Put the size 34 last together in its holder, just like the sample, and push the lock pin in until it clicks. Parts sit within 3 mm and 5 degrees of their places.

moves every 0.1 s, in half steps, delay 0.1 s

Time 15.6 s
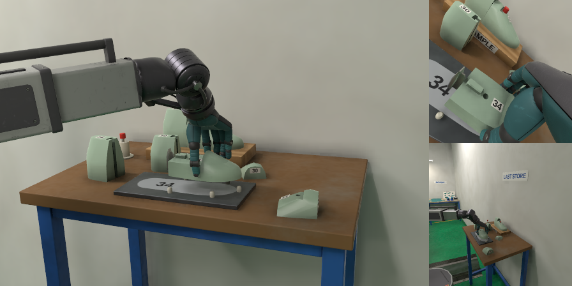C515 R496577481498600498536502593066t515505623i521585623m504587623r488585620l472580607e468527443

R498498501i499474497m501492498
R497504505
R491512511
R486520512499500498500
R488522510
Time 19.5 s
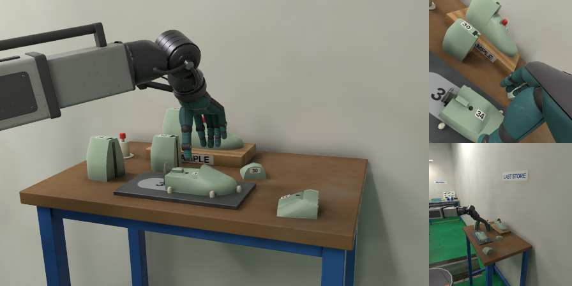C515 R492568484500600497535503594082t515499622i521596621m504596623r487596619l472595602e465521446

R429456540497506503500i500499500m499500500r500498500
R418460546496508501500t500512500i500494501m500498500l500499501
R413464549497508503500t500502500i501500500m500499500
R408470550497508503500i500499500
R407478551497508503500i500501500
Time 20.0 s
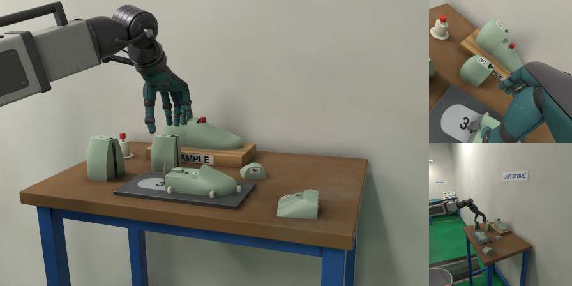C515 R471557495498600494541506591070t515506622i521591622m504592623r487593619l472593603e447511455

R408488552497508503500
R408496552498508504500
R406504554498508504500
R411512550498508504500
R423524542498506504500
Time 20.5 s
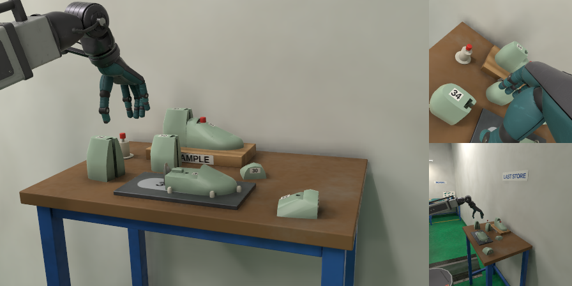C515 R446555509495600492548510587073t515503622i521592622m504592623r487593619l472593603e425508467

R441530532497504503500
R466530521498502501500
R485526510
R495516504
hold
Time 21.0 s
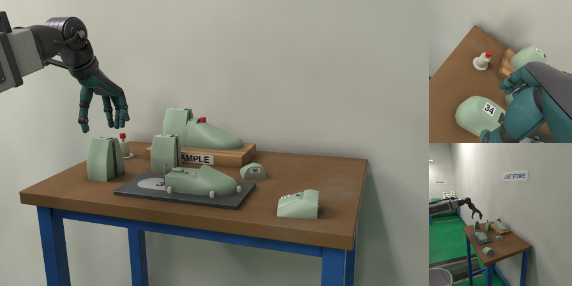C515 R434562514494599490551512585073t515503622i521592622m504592623r487593619l472593603e414514473

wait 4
R501500502
hold
hold
R501518502500502500500
R501538502
R501554502500502500500
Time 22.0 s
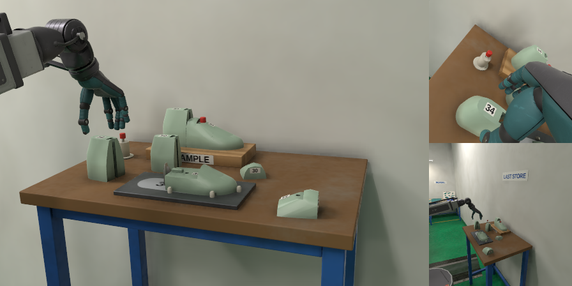C515 R435564514494599491551511585074t515503622i521592622m504592623r487593619l472593603e414515473

R501560502t500502500i500499500m500498500r500497500l500499501
R501560502t500505500i500495501m500495500r500494500l500496502
R501552502t500509500i500492501m500491500r500491500l501493502
R500536500t500511500i500490500m500490500r500489500l501491503
R498520501i500489500m500489500r500489500l500491502
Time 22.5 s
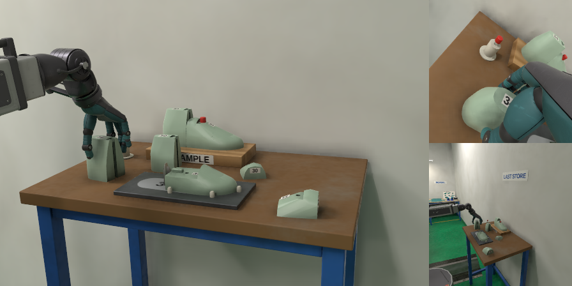C515 R435579514493599491552511585064t515508622i521587623m504587623r487587619l472589604e414528473

R500510503t500499500i500501500m500499500r500496500l500496501
Rt501507499i500498500m500498499r500499500
R500506500t502521497i500492500m500496499r500499500
Rt502530494i500486500m500493499r500497500
Ri500485500m500492499
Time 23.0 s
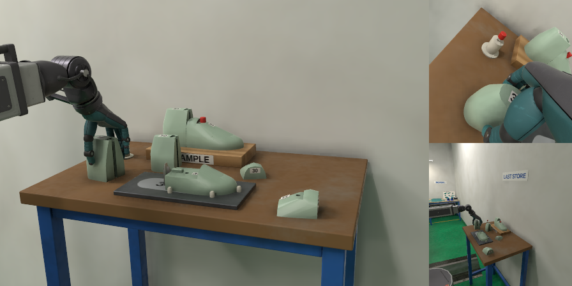C515 R435581514494599491552511585057t515511622i521583623m504583623r487581619l472582606e414530472

Rt502531492i500481498m500487498l500497501
R500498503l500495501
R500492503
R500486503r501496500
R501480502
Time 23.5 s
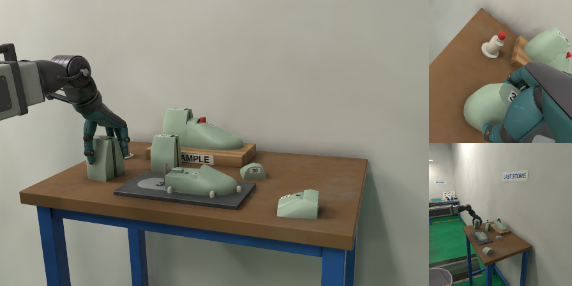C515 R435581514494599491552511585055t516512622i521583623m503583623r487581619l472577607e413529472

hold
R500492500
hold
Rt500530492m501487498
R501496502
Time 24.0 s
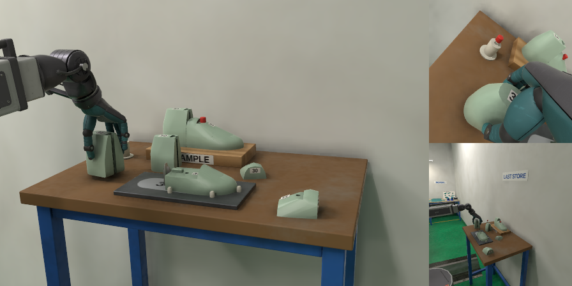C515 R435578514494599491552511585055t516512623i521583623m503583623r488581620l472577607e413527472

R509480498
R518462490500498500500
R536450477500494500500
R555448466500490500500
R569450457498488501500
